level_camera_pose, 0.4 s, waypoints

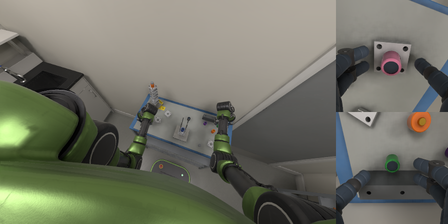R 427 835 359, 0 100 0, -97 0 26, 58, tips 0 -39 145, 12 37 146, -12 36 146. L -188 872 392, 0 100 0, -99 0 13, 62, tips 0 40 146, 12 -39 147, -12 -39 147. Base. Camera 910, 0 87 49, 100 0 0
R607709340500600500403500526058t500500500i500500500m500500500 L453718348500600500401500513062t500500500i500500500m500500500 B500500500

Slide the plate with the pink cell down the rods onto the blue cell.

L453721346500600500401500512062
